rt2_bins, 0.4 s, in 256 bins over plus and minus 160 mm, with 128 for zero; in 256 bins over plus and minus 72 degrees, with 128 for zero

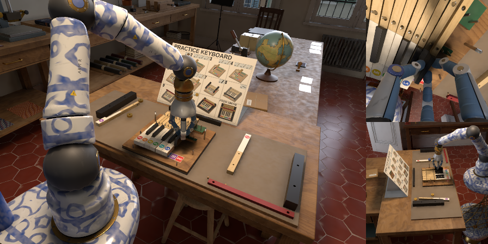R 457 -63 77, 3 -1 -100, 0 -100 1, 15, tips 0 -12 147, 15 9 146, -13 9 146. Base. Camera -172 -371 585, 75 37 -55, 47 -88 5

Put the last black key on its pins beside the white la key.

0 128 128 128 128 128 128 230 128 115 135 131 136 132 125 137 131 128 128 128
